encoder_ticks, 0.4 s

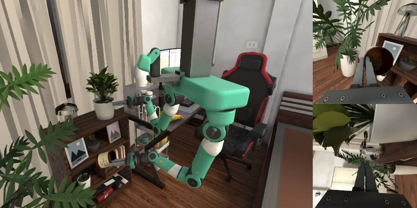R joints 69 18 128 -105 79 59, 343 -453 912, 100 5 1, 1 2 -100, 2. L joints -47 5 100 -51 -37 -116, 429 -94 702, 93 -32 -16, -27 -93 25, 5. Torso joints 15. Base. Camera 456 708 1368, -32 -87 -37, -94 35 1
2836,2251,3508,857,2952,2714,2,1512,2106,3187,1471,1622,724,5,15,0,0,2048

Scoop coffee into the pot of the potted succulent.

2804,2164,3498,904,2788,2743,0,1512,2106,3186,1469,1623,726,3,15,0,0,2048
